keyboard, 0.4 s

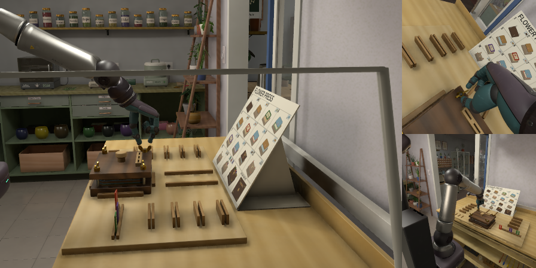R -173 306 1244, 1 100 0, 85 0 53, 10, tips 15 29 124, 15 64 125, 6 44 74, -9 40 66, -22 39 59. Base. Camera 427, 0 23 97, 100 1 0

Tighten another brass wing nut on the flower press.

> f7 w1 e1 x7 thumb 0 4 0 index 0 -3 0 middle 1 0 0 ring -1 0 0 little 1 0 0
